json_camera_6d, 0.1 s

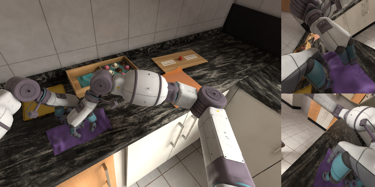R -246 167 696, -7 72 69, -82 36 -45, 21, tips 21 29 153, 22 87 155, 8 54 93. L -317 114 743, -8 71 70, -82 35 -45, 22, tips 21 -28 153, 22 -87 155, 9 -55 93. Base. Camera 662, 7 -72 -70
{"right": {"position": [-0.246, 0.167, 0.696], "rotation": [0.567, 0.599, -0.565, -0.821, 0.356, -0.447], "gripper": 0.021, "thumb": [0.021, 0.029, 0.153], "index": [0.022, 0.087, 0.155], "middle": [0.008, 0.054, 0.093]}, "left": {"position": [-0.317, 0.114, 0.743], "rotation": [0.565, 0.607, -0.559, -0.821, 0.350, -0.450], "gripper": 0.022, "thumb": [0.021, -0.028, 0.153], "index": [0.022, -0.087, 0.155], "middle": [0.009, -0.055, 0.093]}, "base": [0.000, 0.000, 0.000]}

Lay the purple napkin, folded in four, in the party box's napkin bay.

{"right": {"position": [-0.251, 0.172, 0.696], "rotation": [0.562, 0.600, -0.569, -0.825, 0.352, -0.442], "gripper": 0.021, "thumb": [0.021, 0.028, 0.154], "index": [0.022, 0.087, 0.155], "middle": [0.008, 0.054, 0.092]}, "left": {"position": [-0.310, 0.114, 0.749], "rotation": [0.560, 0.611, -0.560, -0.825, 0.350, -0.444], "gripper": 0.022, "thumb": [0.022, -0.029, 0.153], "index": [0.022, -0.088, 0.155], "middle": [0.009, -0.054, 0.093]}, "base": [0.000, 0.000, 0.000]}
